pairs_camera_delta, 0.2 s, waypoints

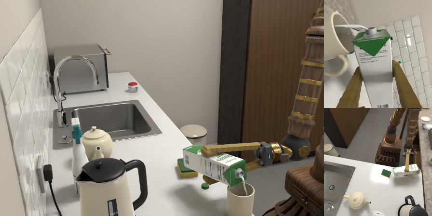R 150 183 1057, -96 15 -23, -10 -97 -23, 71. Camera 670, -2 -94 -35

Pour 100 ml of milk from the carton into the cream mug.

position x=+1 y=-3 z=-1 rotation rx=+1.1 ry=+0.0 rz=-0.1 grip=-2
